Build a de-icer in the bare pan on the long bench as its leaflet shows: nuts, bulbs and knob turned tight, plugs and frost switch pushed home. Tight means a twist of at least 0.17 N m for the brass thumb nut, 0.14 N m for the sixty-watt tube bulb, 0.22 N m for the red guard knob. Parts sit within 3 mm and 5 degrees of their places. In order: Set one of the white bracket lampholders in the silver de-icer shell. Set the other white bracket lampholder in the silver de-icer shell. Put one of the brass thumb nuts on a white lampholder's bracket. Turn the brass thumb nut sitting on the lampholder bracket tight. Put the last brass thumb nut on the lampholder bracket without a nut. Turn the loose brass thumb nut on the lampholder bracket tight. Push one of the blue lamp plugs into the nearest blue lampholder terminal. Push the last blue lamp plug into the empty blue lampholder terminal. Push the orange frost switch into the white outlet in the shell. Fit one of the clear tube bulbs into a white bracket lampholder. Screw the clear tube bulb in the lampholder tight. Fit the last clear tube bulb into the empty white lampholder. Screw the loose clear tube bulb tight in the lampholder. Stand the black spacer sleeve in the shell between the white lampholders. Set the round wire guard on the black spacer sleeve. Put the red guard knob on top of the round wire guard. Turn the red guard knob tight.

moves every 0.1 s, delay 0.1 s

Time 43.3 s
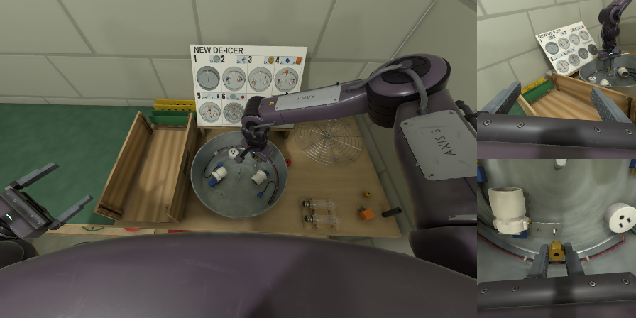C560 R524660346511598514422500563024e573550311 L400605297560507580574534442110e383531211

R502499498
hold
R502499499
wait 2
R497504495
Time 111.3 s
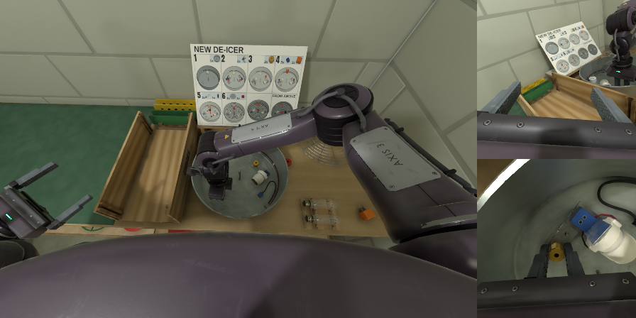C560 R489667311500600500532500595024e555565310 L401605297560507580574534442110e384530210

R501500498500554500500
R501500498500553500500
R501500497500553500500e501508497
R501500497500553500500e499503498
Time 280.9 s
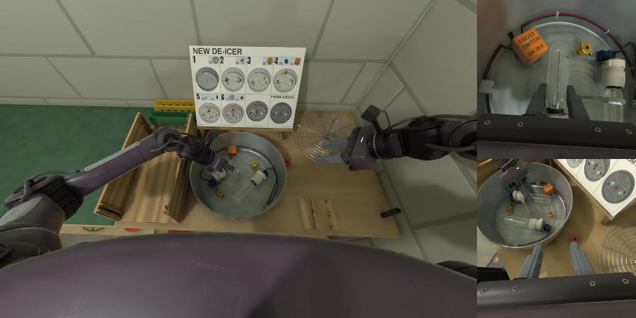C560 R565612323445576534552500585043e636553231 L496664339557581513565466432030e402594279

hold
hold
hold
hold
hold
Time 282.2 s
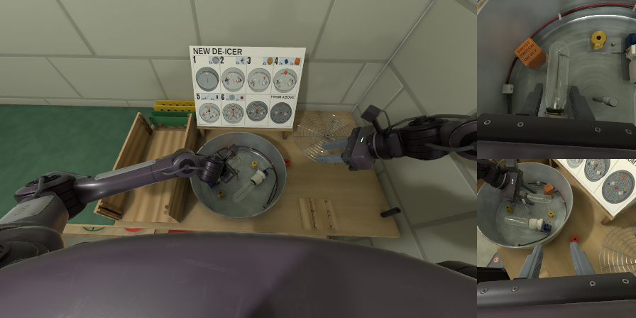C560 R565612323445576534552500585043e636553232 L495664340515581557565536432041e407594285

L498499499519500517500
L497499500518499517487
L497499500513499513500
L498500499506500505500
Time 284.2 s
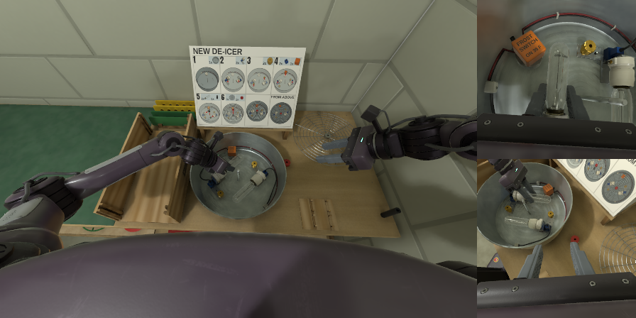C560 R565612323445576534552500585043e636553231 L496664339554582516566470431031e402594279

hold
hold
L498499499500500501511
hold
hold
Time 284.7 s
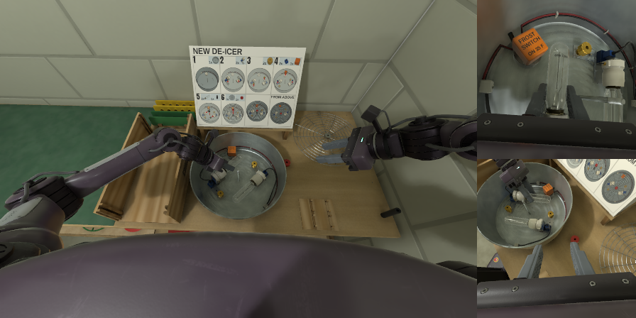C560 R565612323445576534552500585043e636553231 L496664339557581513565465433031e402594279

L499499499
L500500500503500502500
L500501501512500511500
L499501501522500520500
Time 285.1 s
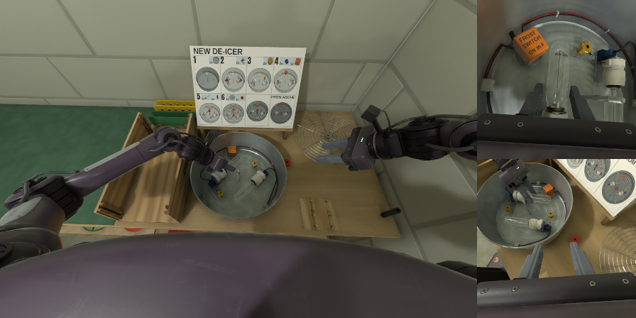C560 R565612323445576534552500585043e636553232 L496664339554583516567471431042e403594279

L499499501526500524500
L498499500526500525500
L498498501524500523500
L499498501522500520500
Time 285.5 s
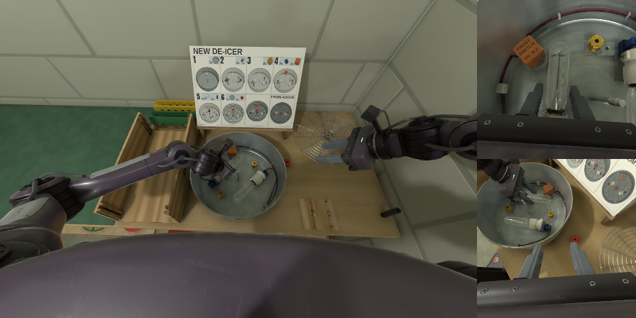C560 R565612323445576534552500585043e636553232 L495665340523585548567522429042e405595281

L499499500520500519500
L498499499519499518500
L498499500518499517500
L497499500515500514487
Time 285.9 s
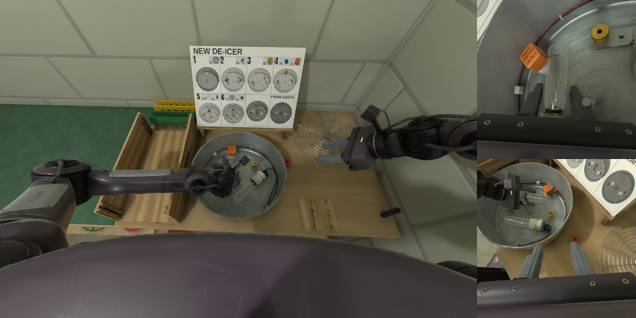C560 R565612323445577534552500585043e636553232 L495664340500570572556560442042e415587296

L497499499508500508500
hold
L498500498500500500500
hold
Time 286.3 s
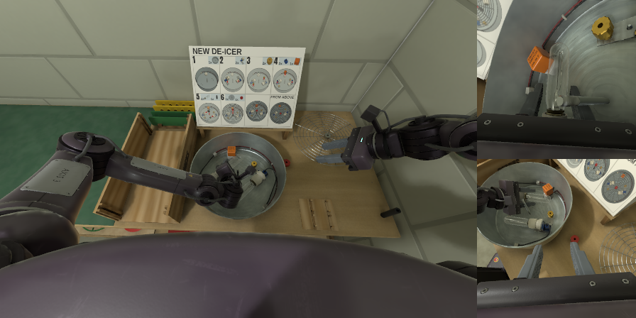C560 R565612323445576534552500585043e635553231 L494664340493561579549571449035e420584301

hold
L500500499498500497500
L501500498490500490497
L501500498483500483500e461524460
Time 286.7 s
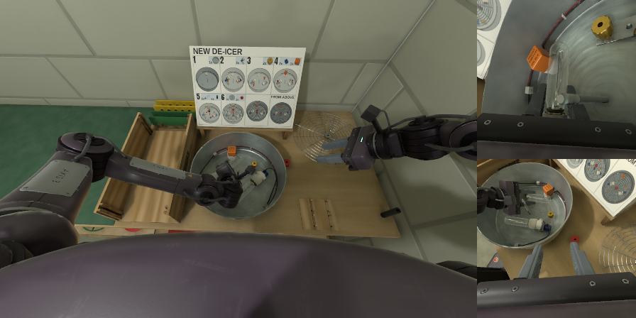C560 R565612323445576534552500585043e636553232 L494664340495564576552567447031e415587296

L501500498480501480500e467521460
L500500498479501480500
L500500498479500480500e486509479
L500500498479500480500
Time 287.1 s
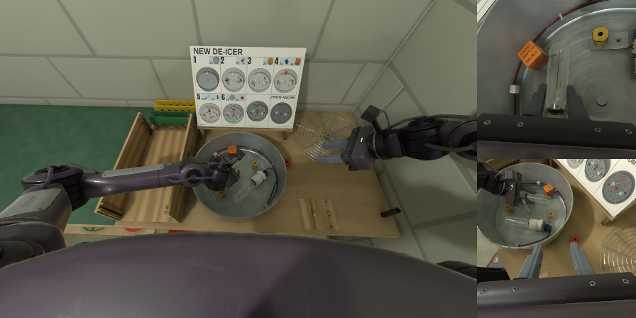C560 R565612323445576534552500585043e636553232 L496664340518583553566530431031e405594282

L500500498479500480500
L500499498479500480500
L500499498479500480500
L499499498481500482500
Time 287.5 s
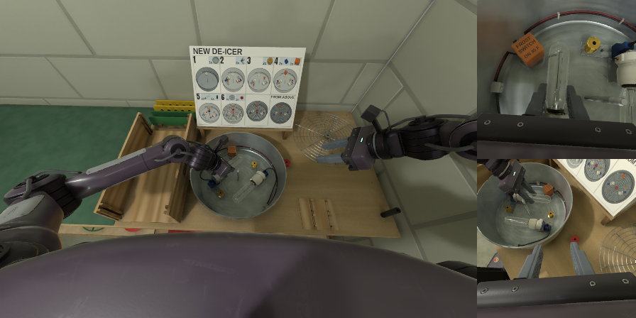C560 R565612323445576534552500585043e636553232 L496664339545586525569485429031e402593280

L499499498489500489500
hold
hold
L498499499500500500511
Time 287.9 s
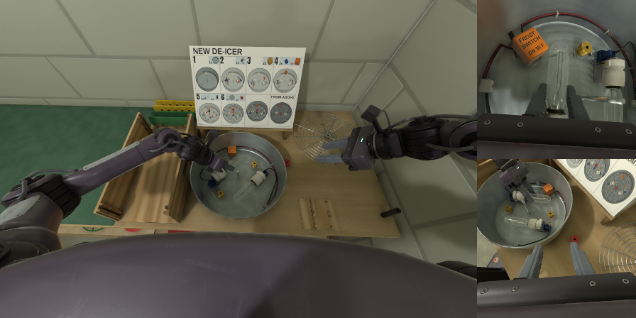C560 R565612323445576534552500585043e636553231 L496664338557581513565466433031e402593279

hold
hold
hold
hold
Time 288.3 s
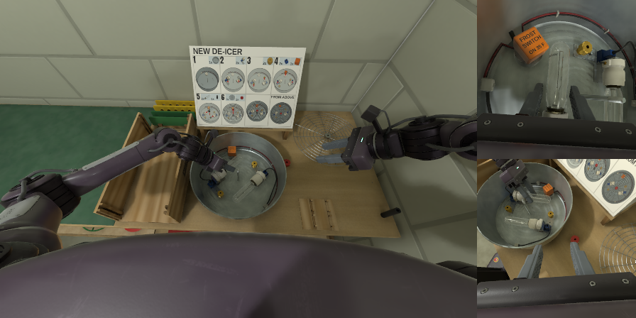C560 R565612323445576534552500585043e636553231 L496664339557581513565465433042e402593280

L500500500508500507500
L500501501519500518500
L499500500525500524500
L499499500526500525500
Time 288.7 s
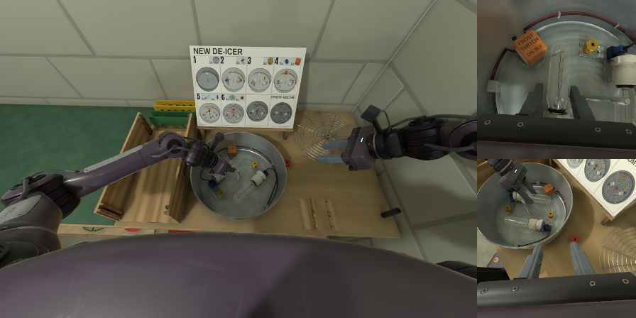C560 R565612323445576534552500585043e636553231 L496665339538586533569497428042e402593280

L499499501525500524500
L499498501524500522500
L498498500522500521500
L498499499520500519500
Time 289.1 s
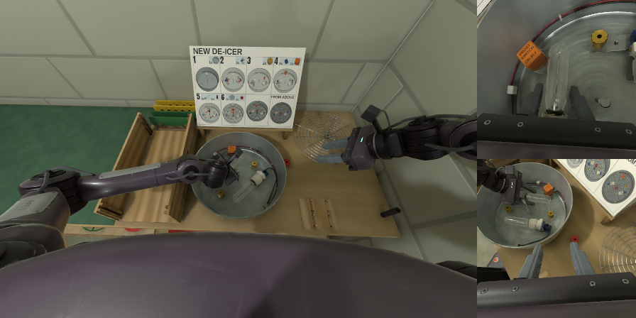C560 R565612323445576534552500585043e636553232 L495664340509577563562545436042e407592286

L498499500519500518500
L497499501517499516487
L497499500509499509500
L498499498502500502500
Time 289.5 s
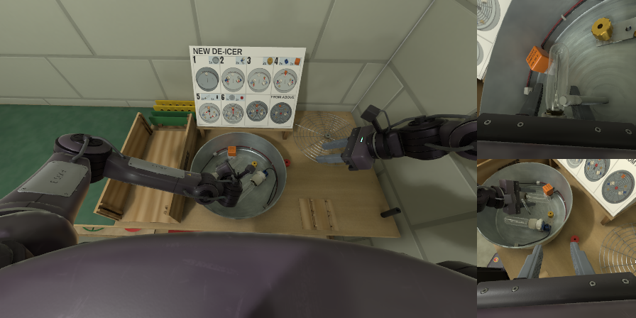C560 R565612323445576534552500585043e635553231 L494664340493561579549571449042e420584301

hold
hold
hold
L499500499498500498500
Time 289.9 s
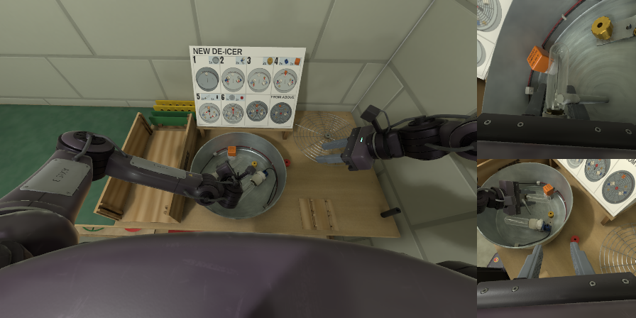C560 R565612323445576534552500585043e636553232 L495664340494562579549570449031e421583301

L500501498490500490496
L501501498483500483500e461525460
L500501498481500481500e467526457
L500501498481500481500
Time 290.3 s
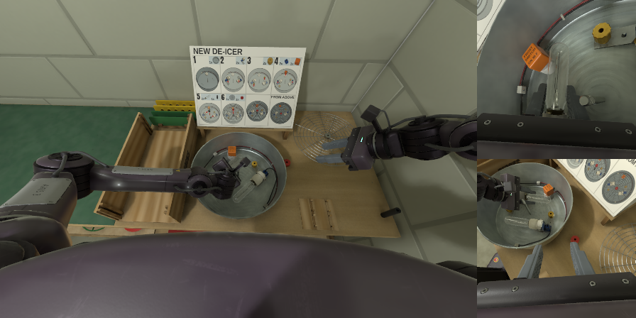C560 R565612323445576534552500585043e636553232 L496664340508577564562546436031e408592287

L500501498480501481500e487512476
L500500498479501481500
L500500498479500480500
L500500498479500480500
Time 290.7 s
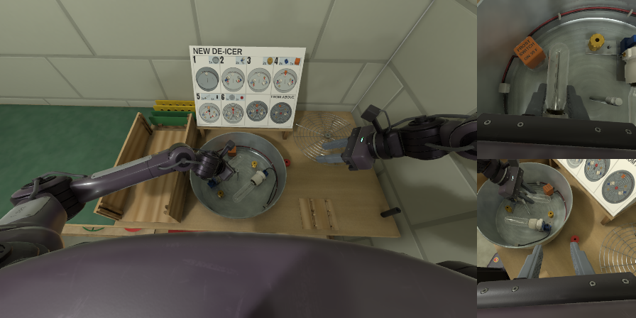C560 R565612323445576534552500585043e636553232 L495664339534586537570503428031e403595279

L500500498479501480500
L499499498480500481500
L499499498487500488500
hold
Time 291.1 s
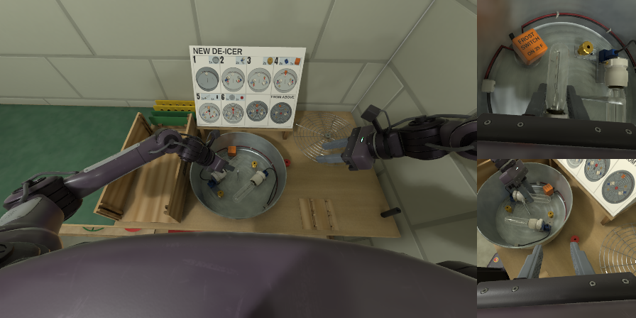C560 R565612323445576534552500585043e636553231 L496664338557581514565466433031e402594279

hold
L498499499500500500510
hold
hold
hold
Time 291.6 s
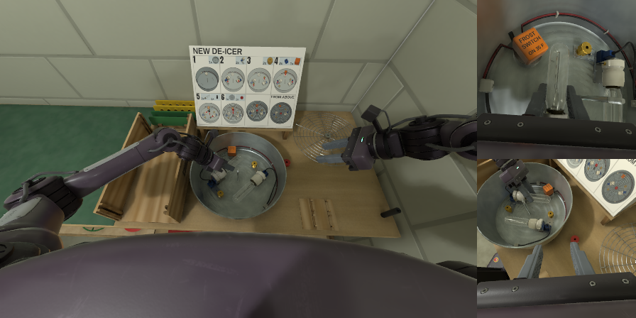C560 R565612323445576534552500585043e636553231 L496664338557581513565465433031e402594279

hold
hold
L500500499502500502500
L500501500511500510500
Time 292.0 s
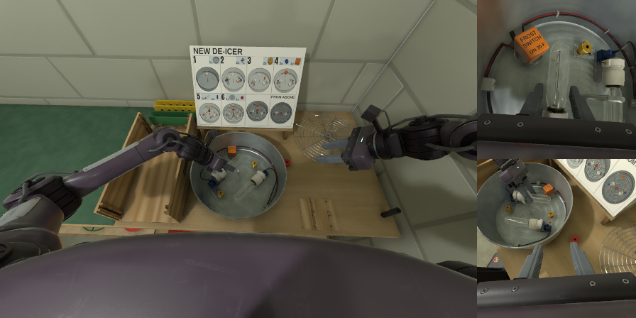C560 R565612323445576534552500585043e636553232 L496664339557581514565466433041e402594279

L499501501521501520500
L499500500526500525500
L499498501527500525500
L499498501524500523500
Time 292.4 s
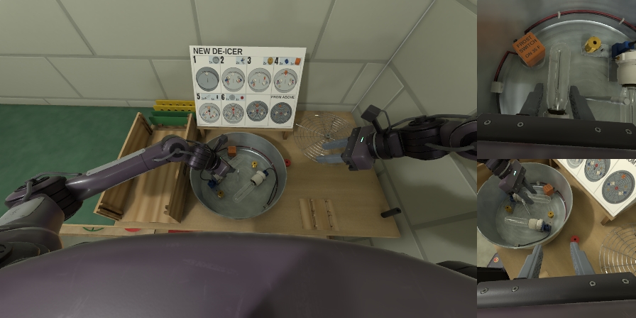C560 R565612323445576534552500585043e636553231 L495665339531586540569509428041e404595280

L499498501521500520500
L498499500520500518500
L498499499519500517500
L498499499518499517500
